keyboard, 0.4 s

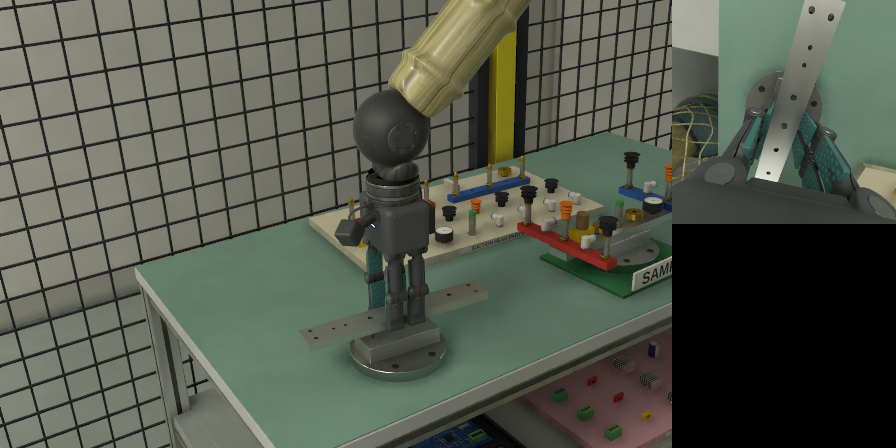R 42 499 857, -1 100 0, -41 0 91, 34. Base. Camera 570, -3 41 91, 100 7 0

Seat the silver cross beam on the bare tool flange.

> f5 s1 x34
